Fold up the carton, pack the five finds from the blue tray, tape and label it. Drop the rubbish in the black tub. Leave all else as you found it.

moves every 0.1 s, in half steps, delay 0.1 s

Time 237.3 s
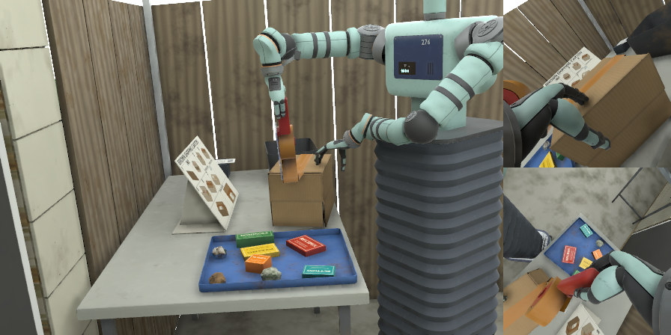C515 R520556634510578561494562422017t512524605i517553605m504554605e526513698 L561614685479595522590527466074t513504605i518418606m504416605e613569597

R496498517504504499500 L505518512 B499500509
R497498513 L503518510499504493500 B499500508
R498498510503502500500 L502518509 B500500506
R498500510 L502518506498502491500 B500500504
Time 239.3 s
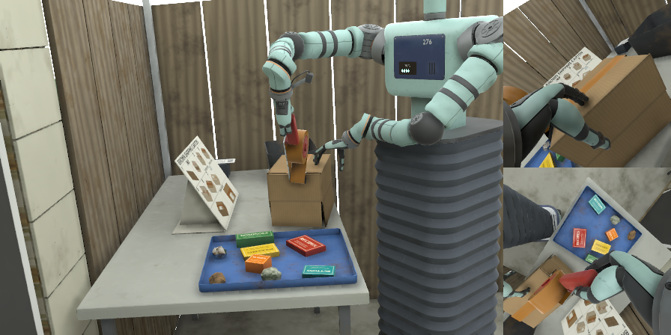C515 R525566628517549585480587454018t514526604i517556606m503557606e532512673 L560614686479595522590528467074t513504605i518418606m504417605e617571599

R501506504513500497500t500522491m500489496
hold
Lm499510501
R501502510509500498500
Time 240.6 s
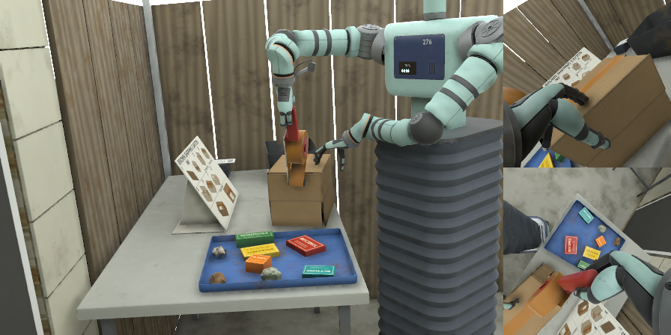C515 R526560633511574566474566430018t512525604i517555606m503555605e525509698 L561614686480595522590527467073t513504605i518418606m503420606e617571599

R514450551454500510500 L513474500m499506500
R516450547459502511500 L527462488m500495499
R515450542465502508500 L539454475m501491499e507494468
R515454540468500506500 L542450470m501491499
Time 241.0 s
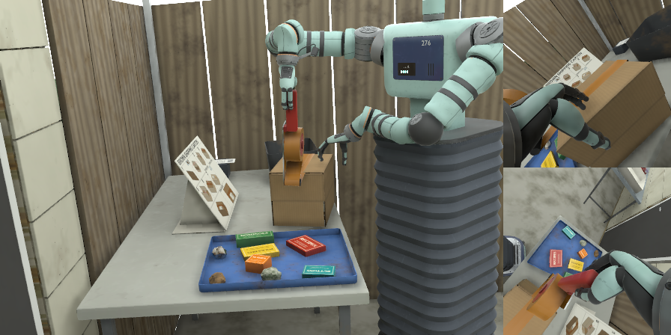C515 R528551642504592539470539413017t511524604i517554606m503555605e526509718 L564608685482596521591525466069t513504605i518418606m502427607e617571597

R515452542468500506500 L539454472
R517442554467500507500t503524491m500491497 L526474484
R517434561470500507500
R512454539483500504500
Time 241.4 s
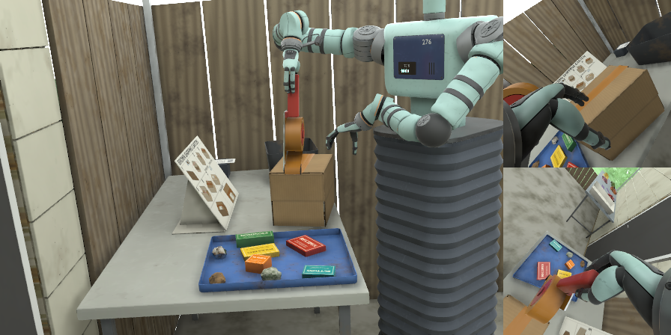C515 R530540651498599514468512406017t510524604i517553606m503555605e534505740 L571599679482596522591525466074t513504605i518418606m503418606e619571590

R506482513 L503500500
hold
Rt505524491
hold
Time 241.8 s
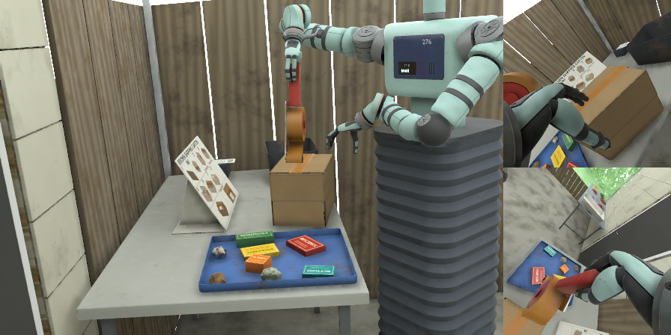C515 R532534657496600506468504405017t509524604i517553606m503555606e540501748 L571599680482596521591524466074t513504605i518418606m503418606e619571590

R503498500
R504498502498500501500 L505500503
R506498500 L505500503
hold
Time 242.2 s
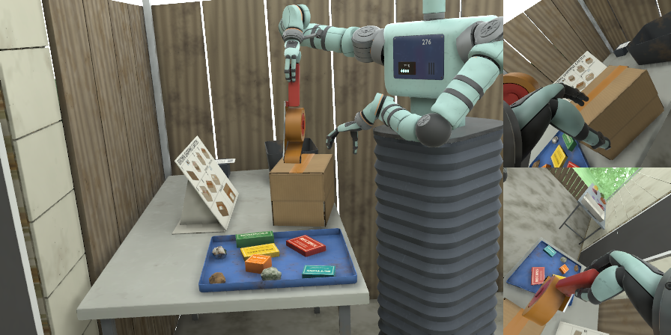C515 R532534656496600506468504405017t510524604i517553606m503555606e540501749 L571599680482596521591524466074t513504605i518418606m503418606e619571590

hold
hold
hold
R499494493502496496500 L502492475499502496500
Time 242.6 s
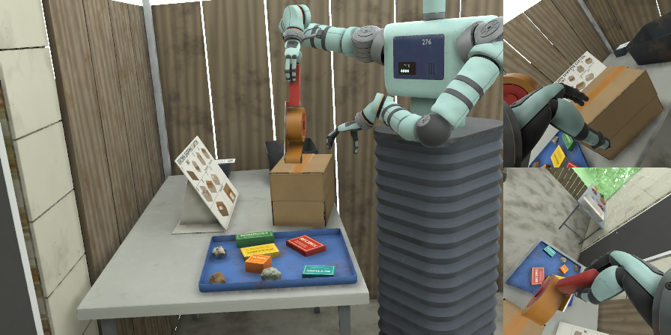C515 R532534656496600505468504405017t510524604i517553606m503555606e540501749 L571599680482596521591524466074t513504605i518418606m503418606e619571591

R494488484504490492500t505524491 L499484446498502494500
R491486476504486489500 L497480424496504493500e498466432
R488486473505484488500 L495476410497504490500e496452420
R485484476507484486500 L496472404497504487500e505446415
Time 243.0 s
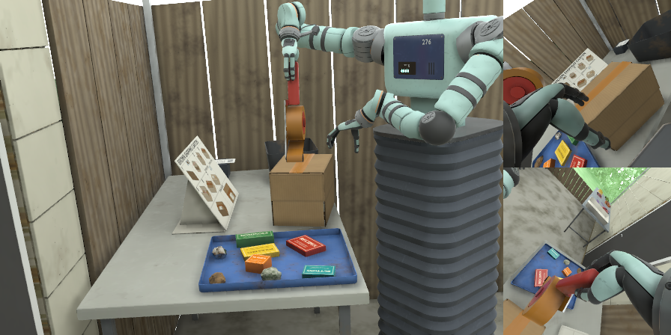C515 R530533654501600507475507403017t511524604i517553606m503555605e537503744 L571596670486597520591520464074t513504605i518418606m503418606e619567581

R485484476507482486500 L499470402495506488500
R488484479505482488500 L500470401495506488500
R487486482505482488500 L501472398495506488500
R486488483504482489500 L501472398494504490500
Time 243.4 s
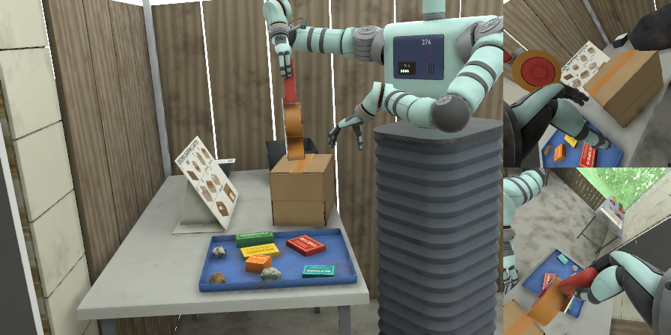C515 R527530649510599513489514402017t512524604i517553606m503554605e532505735 L570590648496598518591511460074t513504605i518418606m503418606e621554562

R486490483502484490500 L503474398495504491500
R488492486502484490500 L506474398495504491500
R490490488502484493500 L506474398496502493500
R488492489500486494500 L506476398496502495500
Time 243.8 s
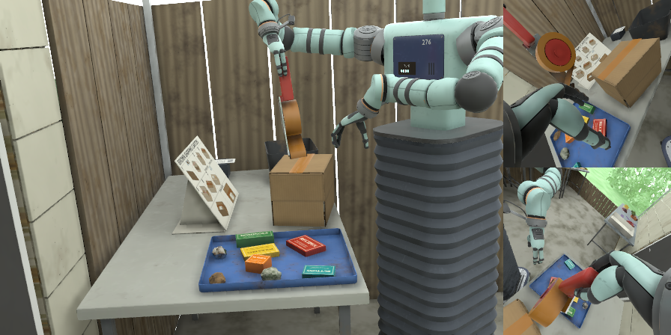C515 R523528645517597517504516401017t512524605i517553606m503554605e529506727 L570584625503599514590503457074t513504605i518418606m503418606e630539547

R489494491500486497500 L509476399495502497500
R491496492499488498500 L509476399
R494496492498488501500 L510478400497500500500
R494498492498490504500 L512478399497498500500
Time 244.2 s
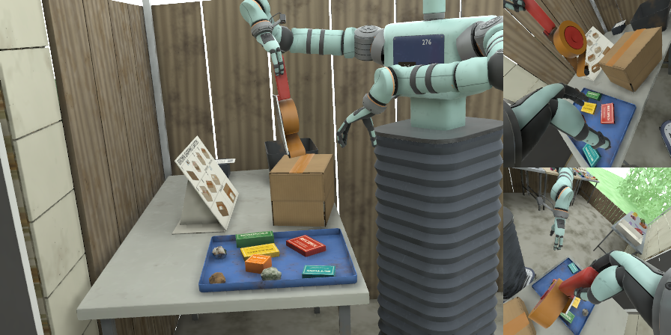C515 R520527643518597519515516402017t512524605i517553606m503554605e527507722 L572578603505599511590500456074t513504605i518418606m503418606e644528537

R494500492497492505500 L512478399497498503500
R495500494495492507500 L513478400497496505500
R495500494495492509500 L515480399497496505500
R496502493496494511500 L515480399498496507500
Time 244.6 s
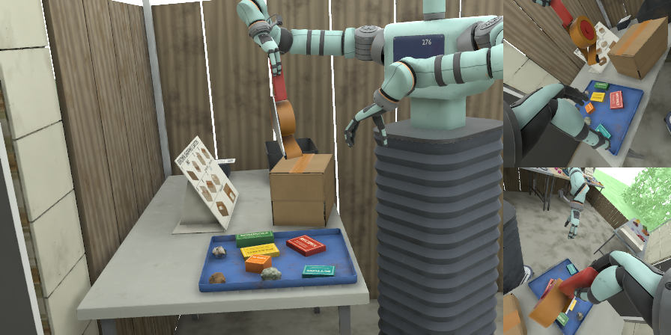C515 R518527641513598517522514403017t512524605i517553606m503554605e526508719 L574573580503599510591501458074t513504605i518418606m503418606e658521533

R499504493495496512500 L515478399499496508500
R501504492495496512500 L516480401499496508500
R502504493496496514500 L516482403499494508500
R502504493496498514500 L513482413499494508500
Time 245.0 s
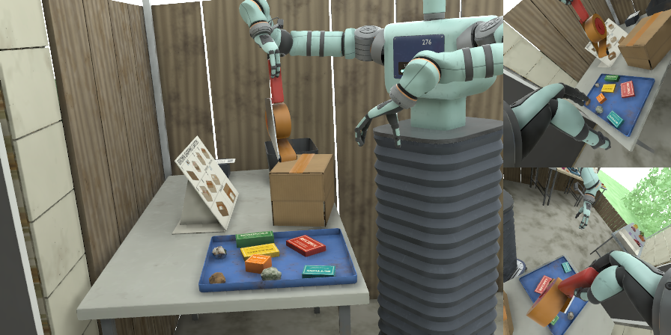C515 R516528639504599514524512404017t512524605i517553606m503554605e526509719 L576568557497600509592507460074t513504605i518418606m503418606e670518533

R504504492496498511500 L511484429498496507500
L506492461
R503498500498500501500 L504498489498498501500
R503498503
